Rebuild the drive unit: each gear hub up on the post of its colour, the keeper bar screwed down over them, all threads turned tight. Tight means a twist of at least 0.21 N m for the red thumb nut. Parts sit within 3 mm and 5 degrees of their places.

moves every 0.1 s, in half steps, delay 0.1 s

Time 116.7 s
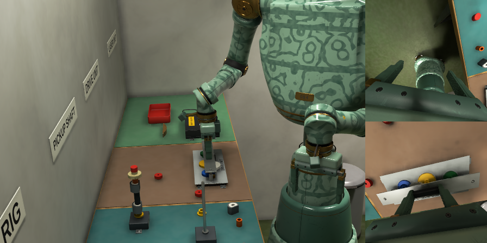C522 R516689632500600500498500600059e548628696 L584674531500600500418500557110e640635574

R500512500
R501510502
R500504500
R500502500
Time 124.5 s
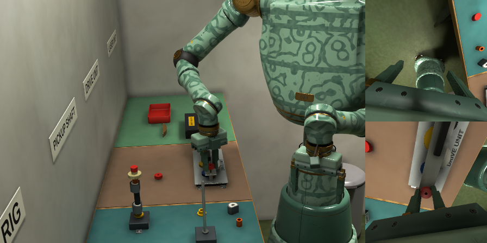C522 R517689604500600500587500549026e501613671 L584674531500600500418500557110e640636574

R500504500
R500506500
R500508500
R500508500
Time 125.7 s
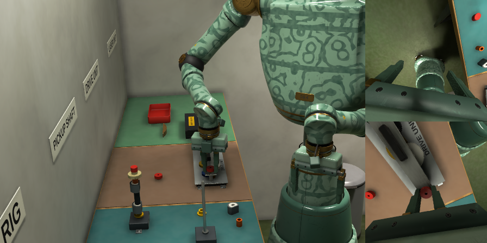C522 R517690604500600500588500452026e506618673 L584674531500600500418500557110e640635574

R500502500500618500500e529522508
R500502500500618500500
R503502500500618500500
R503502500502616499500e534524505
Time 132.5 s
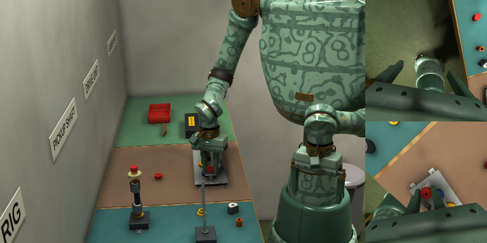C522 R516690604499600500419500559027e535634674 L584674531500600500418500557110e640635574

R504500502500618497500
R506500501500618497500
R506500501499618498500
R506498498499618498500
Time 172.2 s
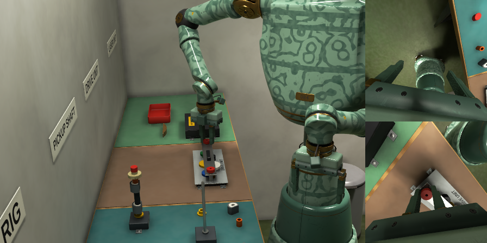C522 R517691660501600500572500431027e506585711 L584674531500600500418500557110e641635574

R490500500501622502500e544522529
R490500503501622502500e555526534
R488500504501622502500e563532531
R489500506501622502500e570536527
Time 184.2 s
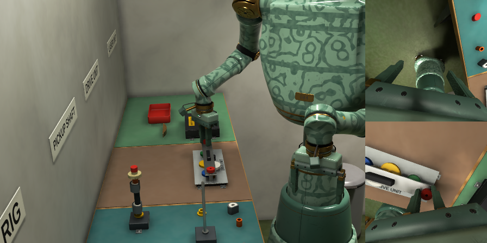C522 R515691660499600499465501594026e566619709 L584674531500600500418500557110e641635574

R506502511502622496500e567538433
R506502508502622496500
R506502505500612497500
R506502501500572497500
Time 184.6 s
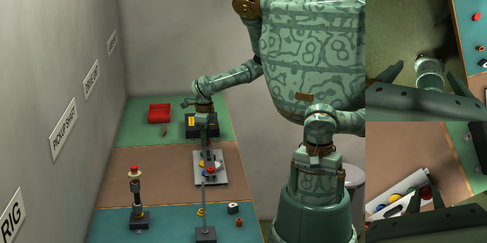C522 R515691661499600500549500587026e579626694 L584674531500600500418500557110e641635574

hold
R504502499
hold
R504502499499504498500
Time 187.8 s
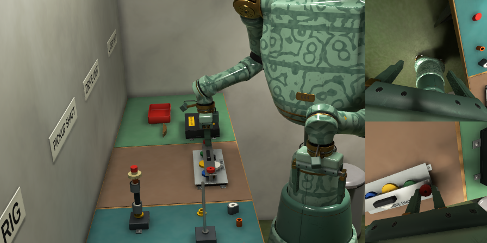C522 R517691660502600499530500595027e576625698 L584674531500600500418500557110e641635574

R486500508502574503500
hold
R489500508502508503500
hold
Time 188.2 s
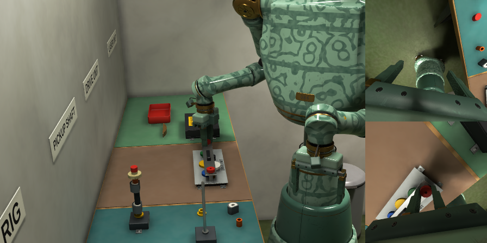C522 R517691660502600499558500581027e580627692 L584674531500600500418500557110e641635574

R489500508502504503500
R489500508502512503500
R489500508502520503500
R489500508502520503500
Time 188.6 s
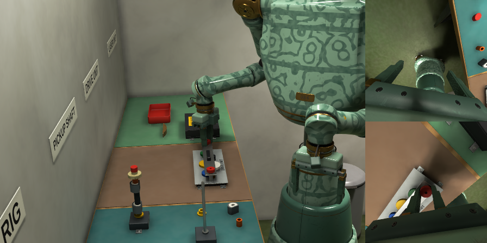C522 R516691660502600499564500577027e580628691 L584674531500600500418500557110e641635574

R490500507502516503500
R490500507502510503500
hold
R492500506
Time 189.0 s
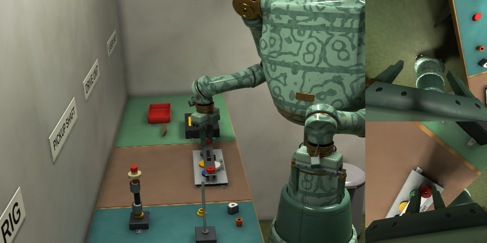C522 R516691661501600500568500573027e581628689 L584674531500600500418500557110e641635574

hold
R492500506501504502510
hold
hold
hold
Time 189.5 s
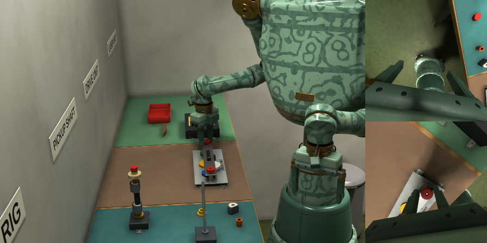C522 R515691661501600500569500572037e581628689 L584674531500600500418500557110e641635574

R503494500501500502509
R500466500
R492438496500500500507
R462436486
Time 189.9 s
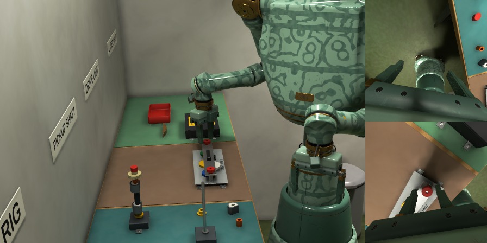C522 R514684661500600500569500572053e581629689 L584674531500600500418500557110e641635574

R432446476500500500507
R414458469
R408466467499500498507
R406470468
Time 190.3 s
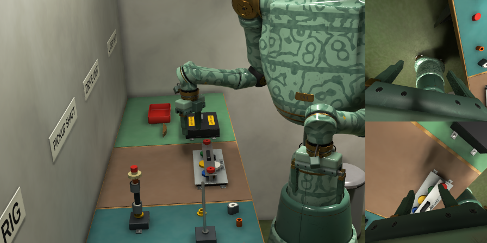C522 R497674655500600500569500572067e562635681 L584674531500600500418500557110e641636574

R412472469500500500503
R430476473
R450482480e443496487
R474490492e468494501
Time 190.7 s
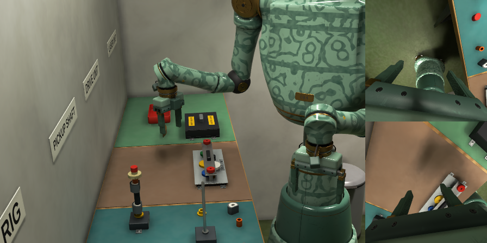C522 R481670649501600500569500572070e545636675 L584674531500600500418500557110e641636574

Re491496504
R500498500
hold
hold
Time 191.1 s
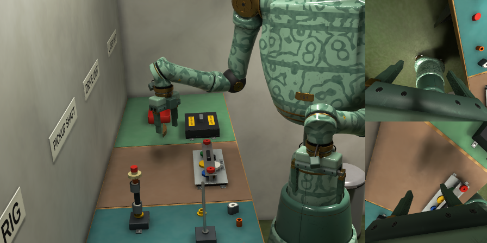C522 R480669649500600500569500572070e544635676 L584674531500600500418500557110e641635574

hold
hold
hold
hold
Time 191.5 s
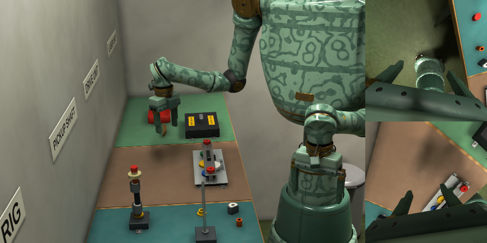C522 R480669649500600500569500572070e544635676 L584674531500600500418500557110e641635574

hold
hold
hold
hold
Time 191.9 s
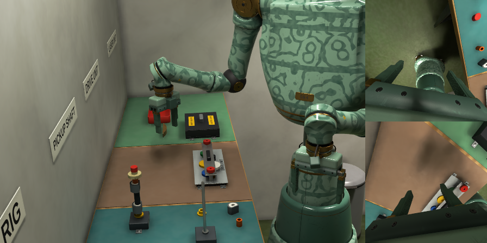C522 R480669649500600500569500572070e544635676 L584674531500600500418500557110e641635574

done
